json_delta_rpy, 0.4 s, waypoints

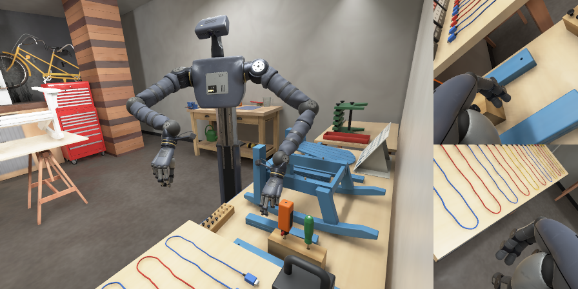R 601 -120 280, 0 0 -100, 100 -8 0, 16, tips 15 31 124, 24 62 125, 7 63 125, -10 40 66, -22 40 59. L 484 268 106, 3 -1 -100, -92 39 -3, 63, tips 15 -8 124, 24 -86 125, 6 -86 125, -10 -40 66, -22 -39 60. Base. Camera 1304 258 664, -93 -22 -30, -21 97 -7

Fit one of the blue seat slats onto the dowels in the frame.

{"right": {"thumb": {"thumb_x": 0.7, "thumb_y": -0.3, "thumb_z": 0.1}, "index": {"index_x": 0.0, "index_y": 0.1, "index_z": 0.0}, "middle": {"middle_x": 0.0, "middle_y": 0.1, "middle_z": 0.0}, "ring": {"ring_x": 0.0, "ring_y": 0.0, "ring_z": 0.1}, "little": {"little_x": 0.3, "little_y": 0.0, "little_z": -0.6}}, "left": {"position": {"x": 3.4, "y": 5.2, "z": -3.5}, "grip": 0.66, "thumb": {"thumb_x": 0.1, "thumb_y": 0.3, "thumb_z": 0.0}, "index": {"index_x": 0.0, "index_y": 0.5, "index_z": 0.0}, "middle": {"middle_x": 0.0, "middle_y": 0.1, "middle_z": 0.0}, "ring": {"ring_x": -0.1, "ring_y": -0.3, "ring_z": 0.1}, "little": {"little_x": 0.5, "little_y": -0.3, "little_z": -0.3}}}
